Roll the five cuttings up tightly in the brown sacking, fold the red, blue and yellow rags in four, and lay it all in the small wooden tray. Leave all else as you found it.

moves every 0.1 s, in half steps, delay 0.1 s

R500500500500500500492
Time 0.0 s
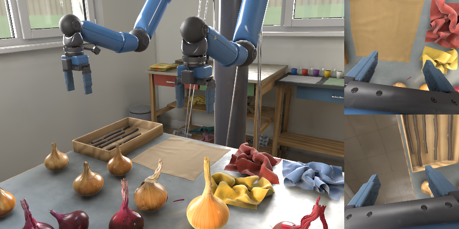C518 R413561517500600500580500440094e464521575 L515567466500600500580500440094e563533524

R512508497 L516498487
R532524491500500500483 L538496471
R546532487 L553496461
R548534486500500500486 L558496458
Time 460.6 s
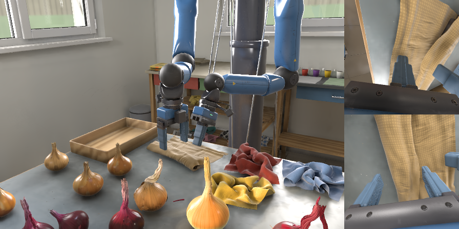C518 R498600477500600500576500565081e510546556 L518610496469589467439455435000e611560543

R500504500 L500508500
hold
R500502500
hold
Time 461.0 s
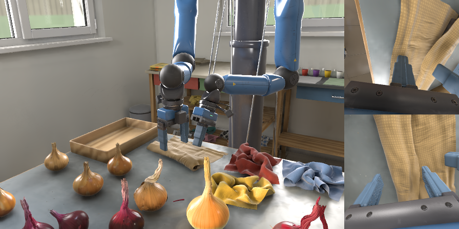C518 R498601477500600500576500566081e510546556 L518610496469589467439454435000e611560543

hold
R499506498
R500514500
R500516500
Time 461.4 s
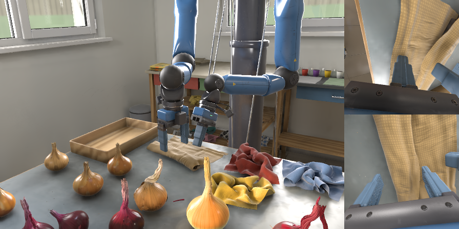C518 R498602477500600500576500566081e510546556 L518610496469589467439454435000e611560543

R500518500
R499516498
R500516500
R498516501
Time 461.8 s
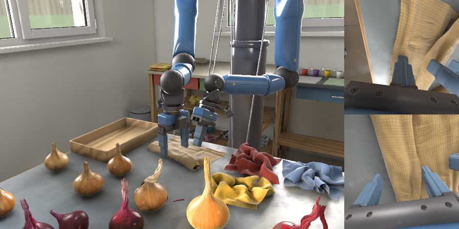C518 R498606477500600500576500566081e510546556 L518610496469589467439454435000e611560543

R500516500
R500518500
R500516500
R499508498
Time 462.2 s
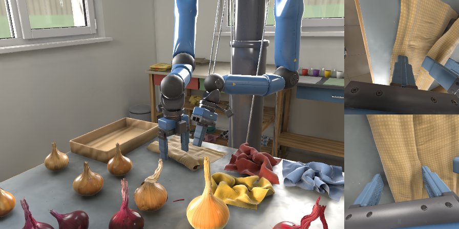C518 R499610478500600500576500566081e510546556 L518610496469589467439454435000e611560543

hold
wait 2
R500500500500498500497
hold
hold
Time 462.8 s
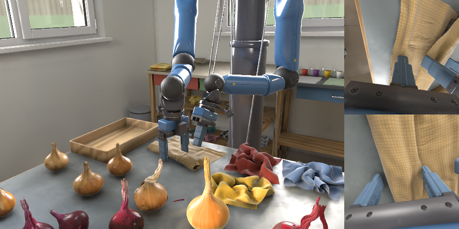C518 R498610477500600500575500566081e510546556 L518610496469589467439454435000e611560543

R500502500500500500497
hold
R500500500500498500497
hold
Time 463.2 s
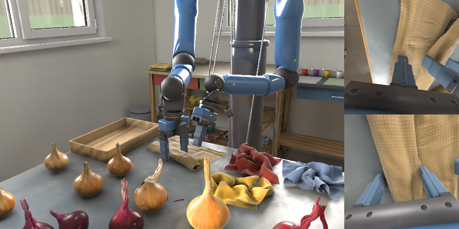C518 R499610478500600500575500566075e510546556 L518610496469589467439454435000e611560543

R501500497500498500497
hold
R500500500500500500497
hold
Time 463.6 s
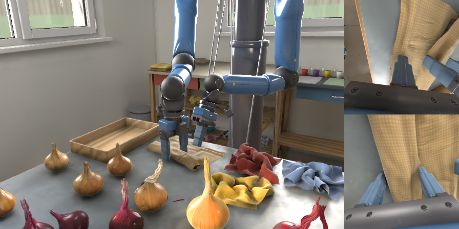C518 R499610477500600500574500567069e510546556 L518610496469589467439454435000e611560543

R499500498500498500497
hold
R499500498500498500497
hold
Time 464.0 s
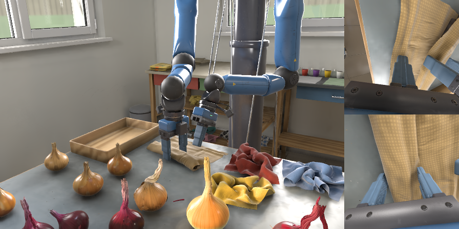C518 R499610477500600500573500568063e510546556 L518610496469589467439454435000e611560543

R497500499500500500497
R497500499500498500500
R499500498500498500497
R498500497
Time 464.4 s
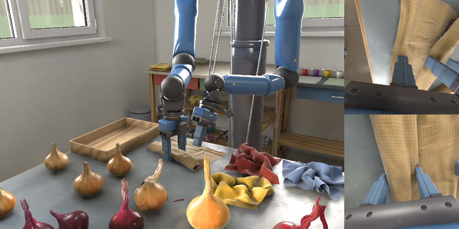C518 R498610477499600500573500569057e510546556 L518610496469589467439454435000e611560543

R498500497500498500497
hold
R499500498500500500497
R498500497
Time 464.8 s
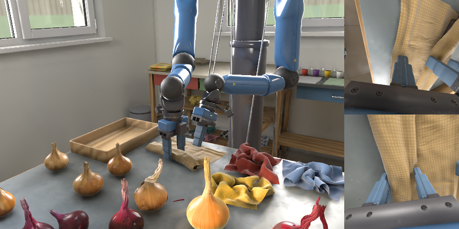C518 R498610477499600500572500570051e510545555 L518610496469589467439454435000e611560543

R498502497500498500497
R498500497
R498500497499498498497
R496500498
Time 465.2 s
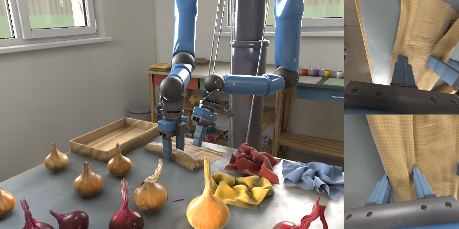C518 R498610476499600500571500570045e510545555 L518610496469589467439454435000e611560543

R496500498500498500497
R498500497
R498500497
R497500495
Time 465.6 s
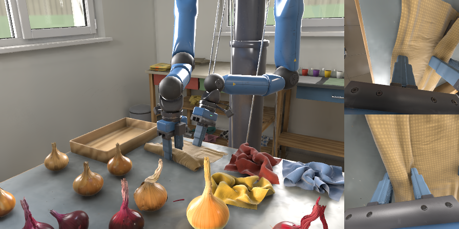C518 R497610476500600500570500571039e510545555 L518610496469589467439454435000e611560543

R495500496500498500500
hold
hold
hold
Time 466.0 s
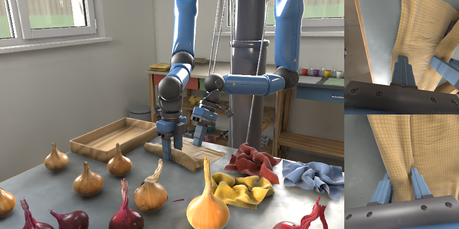C518 R497610475500600500570500572039e509544554 L518610496469589467439454435000e611560543

hold
L509488499500500500510
L515470497500500500507
L517462494
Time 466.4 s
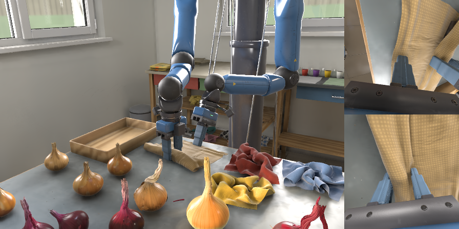C518 R497610475500600500570500572039e509544554 L519609496469589467439455435000e612560543

L520466490502500499508
L524470482506502498500
L529476474509502499518
L535480466511502498500
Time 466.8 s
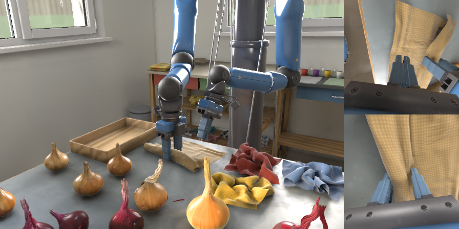C518 R497610475500600500570500572039e509544554 L523602493469590469439456434004e614560544

L539482458512504497516
L538484456512504497500
L534488457511502498509
L522492464511502498500
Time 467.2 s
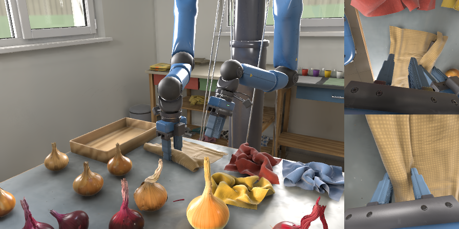C518 R497610475500600500570500572039e509544554 L532598485470593478436463432031e611560546

L508494469511502495509
L489498469512502492500
L469502463512502490509
L451504453512500490500
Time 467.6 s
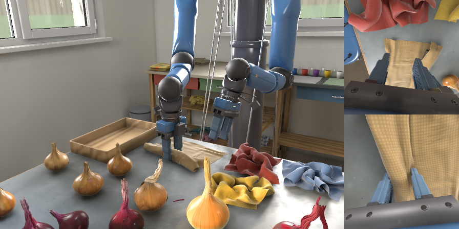C518 R497610475500600500570500572039e509544554 L534596477472595487434471430049e604560540

L441504445512500490509
L437504443512502490500
L441504445512502490509
L454506458513502491500
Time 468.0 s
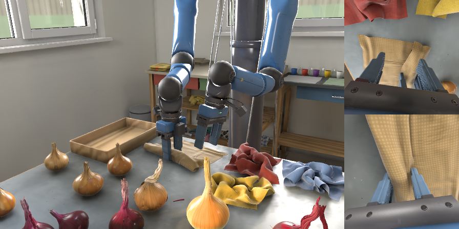C518 R497610475500600500570500572039e509544554 L521598465480598497432484429067e587557523

L468506473513502491500
L484508486
L495510496
L501512502
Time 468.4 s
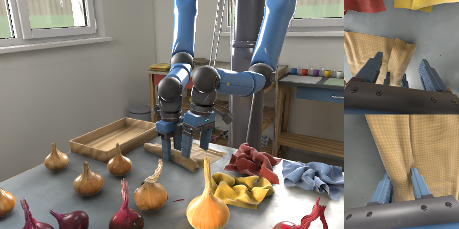C518 R497610475500600500570500572039e509544554 L514599458486599506430495429076e577552512

L501512502
L500516500
L500520500
L500522500
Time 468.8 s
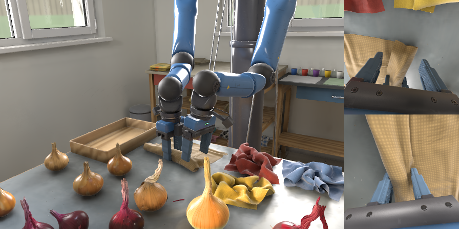C518 R497610475500600500570500572039e509544554 L514603458486599506430494429076e577552512

L501522502
L501522502
L500522500
L500514500
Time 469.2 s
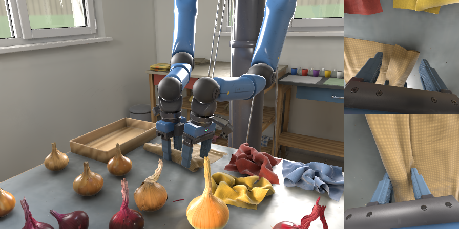C518 R497610475500600500570500572039e509544554 L514608458486599506430494429076e577552513

hold
hold
L500502500500500500496
L498506501498498501500
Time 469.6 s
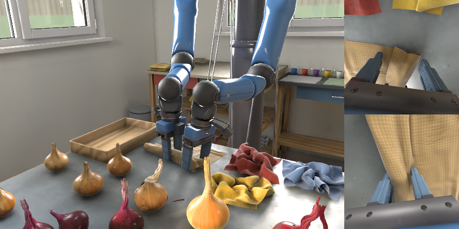C518 R497610475500600500570500572039e509544554 L514610458486599506430494429076e577552513

L498506501497498502500
L500504500
L500506500498498504497
L500508500496498505500
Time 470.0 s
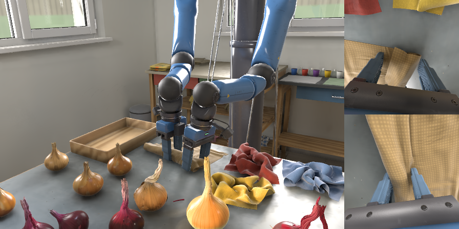C518 R497610475500600500570500572039e509544554 L514610458486599504431493428072e578552513

L500508500498500504497
hold
L500508500499500503497
hold
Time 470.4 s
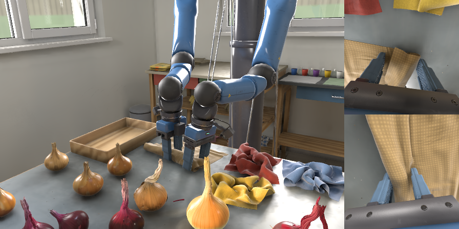C518 R497610475500600500570500572039e509544554 L514610458484599503431491428066e579553514

L500508500497500502497
hold
L501508502498500504497
hold
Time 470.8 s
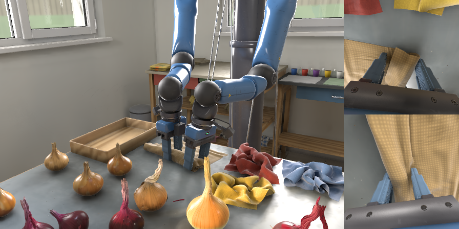C518 R497610475500600500570500572039e509544554 L514610459484599502431491428060e579553514

L501510502499500503497
hold
L501508502498498501497
L502510503
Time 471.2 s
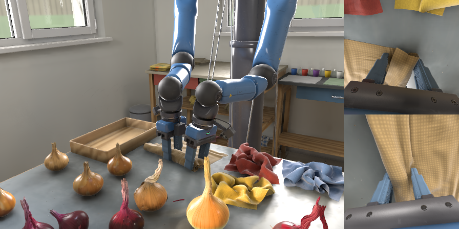C518 R497610475500600500570500572039e509544554 L514610459483598502432490428054e580554515

L502508503499500503497
L503508505499500503500
hold
L503508505498500501497
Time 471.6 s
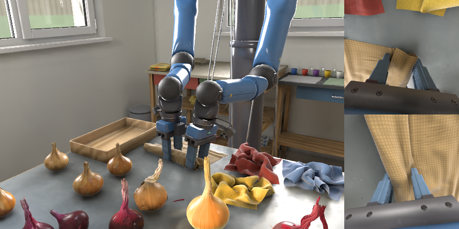C518 R497610475500600500570500572039e509544554 L515610459482598501432489427047e580554516

L505510504
L505508504499500503497
L506508506
hold
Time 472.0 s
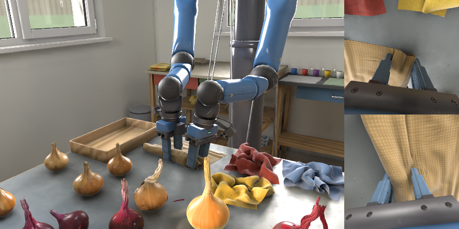C518 R497610475500600500570500572040e509544554 L515610459482598500432487428041e581555517

L503510505
hold
hold
R502500499500500500503 L503506505502500499504
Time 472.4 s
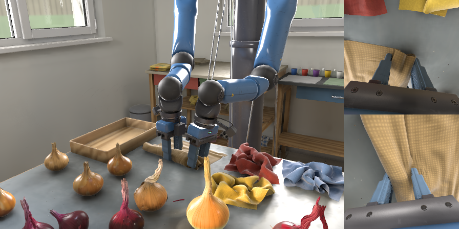C518 R497610475500600500570500572040e509544554 L515610460481598500432487427041e582555517

R502500499500500500504 L502504503503500498506
L501502502503502498500
R500500500500500500503 L501498502503502498507
L500496500503500498500
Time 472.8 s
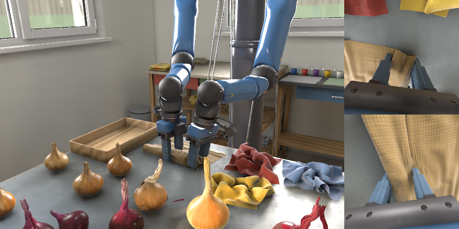C518 R497610475500600500569500572044e509544554 L515610460482598502432489428041e581554517

R500498500500500500504 L500494500503500498504
L500494500
R500498500500502500504 L500496500502502499504
R501496502 L500496500
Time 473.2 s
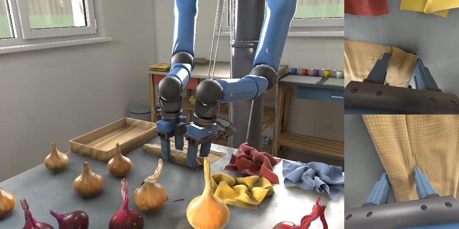C518 R497610475500600500569500572051e509544554 L515609460484599504432492428052e580554515

R501494502 L500494500501500497500
R500486500 L500486500
R500476500 L500478500
R500468500 L500470500
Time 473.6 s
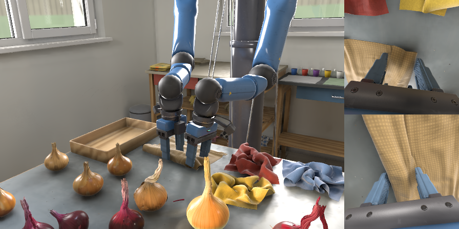C518 R497608475500600500570500571055e509544554 L515608460486599505431493428056e579553515

R500464500500500500504 L501466502500500500503
R500466500 L501468502
R500472504500498500497 L502474503500498500497
R504482517498498504500 L506484513497498499500
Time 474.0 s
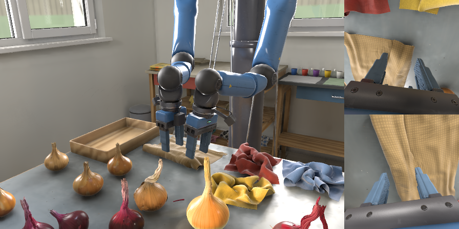C518 R497601475500600500570500571055e509545554 L516601460485599504431493428056e579553515

R508492531494500506500 L513492525493500497497
R514496551494500506497 L522494541492502495500
R516494566494500506497 L526494552492500495497
R517496567494500506500 L527496554492500495497
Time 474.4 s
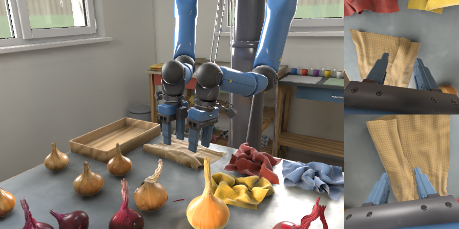C518 R499598482497600497569505572052e511550563 L518598465487599500431491428053e582556519

R517500563494500506500 L527500549492500495500
R514504551 L520504542497500495497
R512508540503500498497 L514506534498500494500
R510512534 L511512528501500494497
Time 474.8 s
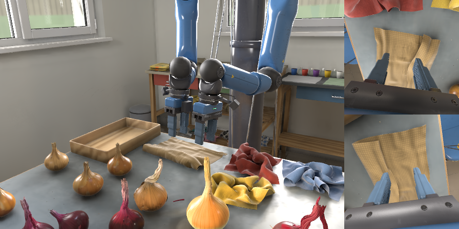C518 R502598496493599492569511572048e515556578 L524598476491599495431490428050e589558528

R509516532504500495497 L510518527503500493497
R510520530504500495500 L509520525501500494500
R508522523503500498497 L507522522501500494500
R506514513502500499500 L503514512501500497497
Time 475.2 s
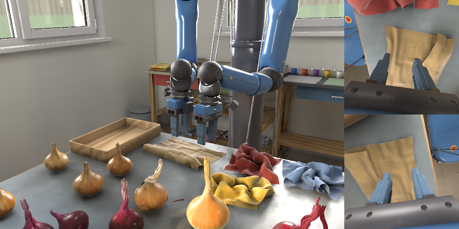C518 R504601503496600496569506572042e515558584 L526601482495600496431494428047e592559531

R502504503502500499497 L501504502500500500497
hold
R500500500500500500497
L500498500500500500497
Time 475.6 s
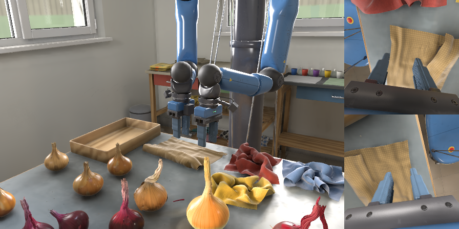C518 R505603504496600497569505572036e515558585 L527603484496600496431495428044e593559532

R500500500500500500497 L499498503500500500497
hold
L500500500500500500497
L499500498500500500497
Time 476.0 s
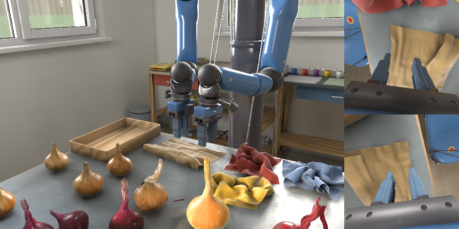C518 R505603504496600497569505572030e515558585 L526603484496600496431495428041e593559532

L500500500500500500497
L500498500500500500497
L500498500500500500497
hold
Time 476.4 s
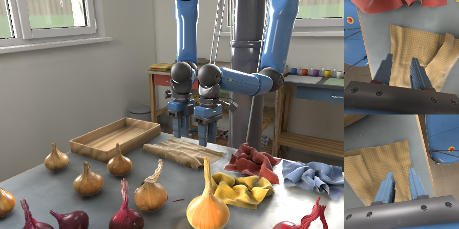C518 R505603504496600497569505572030e515558585 L526603484497600496430495428038e592559532

L500500500500500500497
hold
L500500500500500500497
hold
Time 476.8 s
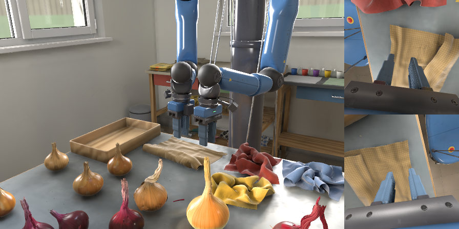C518 R505603504496600497569505572030e515558585 L526603484497600496430495428032e592559532

hold
hold
hold
R501498502
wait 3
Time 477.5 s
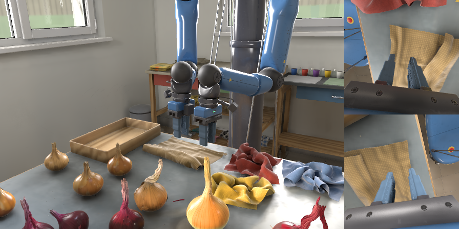C518 R505603505496600497569505572030e515558585 L526603484497600496430495428029e592559532

R500508500 L501508502502500499500
R500516500502498499500 L502518503502498499500
R500518500502498496500 L502520503502498499500
R500518500502498496500 L502518503503498498500
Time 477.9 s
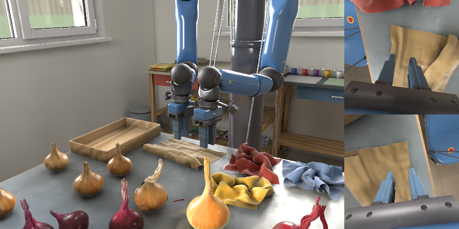C518 R505606505497600497569504572030e515558585 L527606484497600497431496428029e592559532

R500516500 L501516502503498498500
R500514500502498499500 L501514502502498496500
R500512500503498498500 L500512500
R500512500503498498500 L500510500502498499500
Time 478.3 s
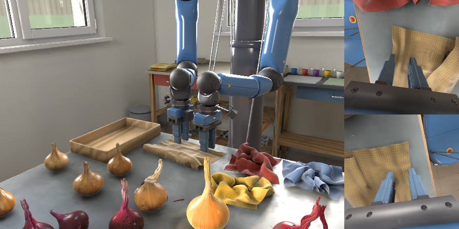C518 R505609505499600499568501573030e515558584 L527609485500600499432499427029e592559531

R500510500 L500510500
R500508500 L500510500
R500506500500500500497 L501508502
R500506500500500500508
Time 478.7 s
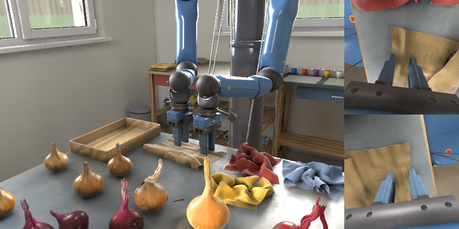C518 R505611505500600500567500574030e515558583 L527611485500600500433500426029e592559531

L503506501
L502506499
R500506500500500500494 L500506500502500499494
hold
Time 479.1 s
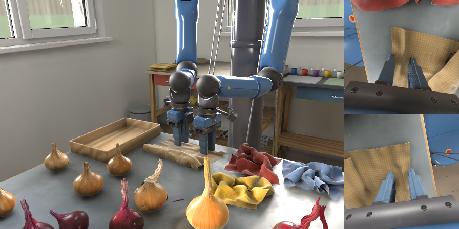C518 R505611504500600500567500574029e515558583 L527611485500600500433500426029e592559531

hold
hold
L502506499500500500494
R500506500500500500494
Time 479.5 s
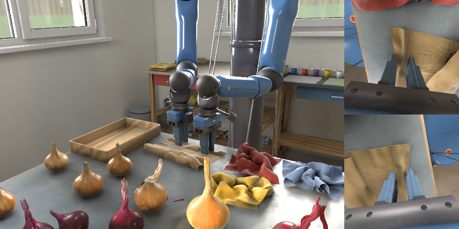C518 R505611504500600500567500574023e515558583 L527611485500600500433500426017e591559531

L502506499500500500497
R500506500500500500497
hold
hold
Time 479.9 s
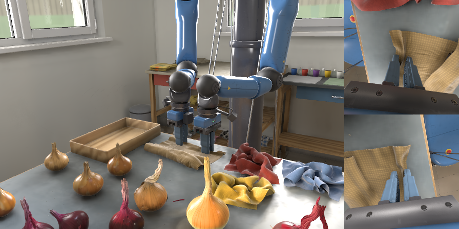C518 R505611504500600500567500574014e515558583 L527611485500600500433500426014e591559531

R498506501500500500495 L500504500500500500495
R497504499
R497504499500500500497 L499502498500500500497
hold
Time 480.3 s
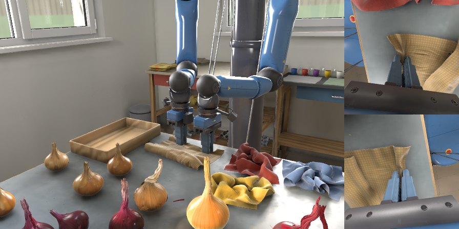C518 R505611504500600500567500574003e515558583 L527611485500600500433500426003e591559531

R500504500500500500497 L502504499500500500497
hold
L500502500
R500504500500500500504 L500502500500500500504
hold
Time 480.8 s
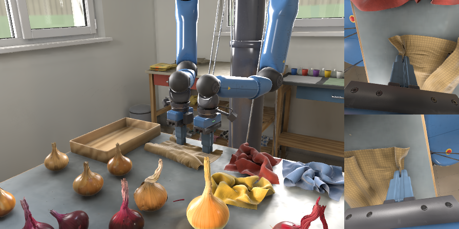C518 R505611504500600500567500574002e515558583 L527611485500600500433500426002e591559531

hold
hold
hold
R496496498 L498494497498498501500
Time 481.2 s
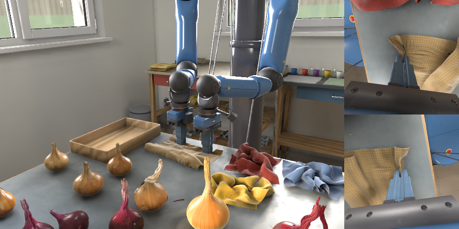C518 R505611504500600500567501574002e515558583 L527611485500600500433500426002e591559531

R494486494498500501500 L496486493497498502500
R493480493498500504500 L493482493497500502500
R493480493496500505500 L492478491497500502500
R492478491 L492478491497500502500
